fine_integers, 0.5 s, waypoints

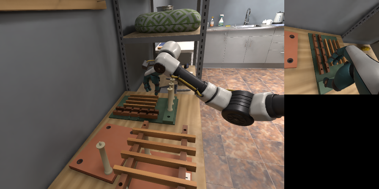R 545 -553 244, 0 0 -100, 71 -71 0, 44, tips 15 17 124, 24 77 126, 6 77 125, -10 40 66, -22 39 59. Base. Camera 441 99 583, 20 -86 -47, -98 -19 -9
54479,-55308,24392,29024,11976,17,4419,1503,1741,12419,2357,7652,12574,650,7668,12518,-960,4005,6580,-2163,3899,5903,0,0,0

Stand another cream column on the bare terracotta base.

46245,-71075,21978,29562,10649,24,4417,1511,1723,12420,2354,7658,12572,675,7634,12512,-961,4008,6595,-2123,3922,5884,2,-19,-1
